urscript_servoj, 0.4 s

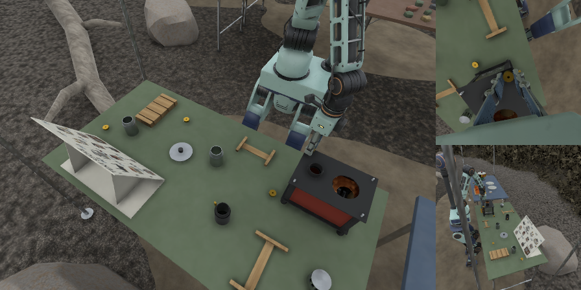R joints -12 18 28 132 -15 34 150, 302 211 188, -1 -1 -100, -99 13 1, 27. Torso joints 356. Base. Camera 905 207 866, -50 -33 -80, -54 84 0
servoj([-0.2111, 0.3162, 0.4947, 2.2996, -0.2670, 0.5903, 2.6134])
rq_move(206)
set_torso([0.356])
set_base([0.000, 0.000, 0.0000])

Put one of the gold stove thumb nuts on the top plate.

servoj([-0.1861, 0.3249, 0.5242, 2.3011, -0.2938, 0.5882, 2.4747])
rq_move(186)
